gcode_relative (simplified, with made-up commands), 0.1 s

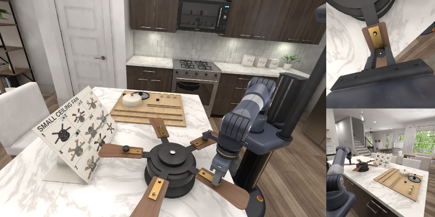R 632 320 139, 0 0 -100, -87 -50 0, 27. Base. Camera 992 588 614, -37 -80 -47, -92 39 7

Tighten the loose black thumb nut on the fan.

G91 G1 X0.0 Y0.0 Z0.0 A0.0 B0.0 C0.0 S42.3
